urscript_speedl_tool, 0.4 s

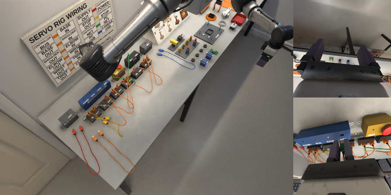R -267 856 664, 12 99 -9, 62 0 79, 15. L 662 816 746, 0 100 0, -62 0 -79, 94. Base. Camera 1760, 0 86 51, 100 0 0

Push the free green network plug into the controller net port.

speedl(in_tool([0.011, 0.000, 0.019, 0.00, -0.21, -0.02]), a=5) # right
rq_move(255) # right
speedl(in_tool([0.000, 0.000, 0.000, 0.00, 0.00, 0.00]), a=5) # left
rq_move(0) # left
set_base([0.000, 0.000, 0.000])
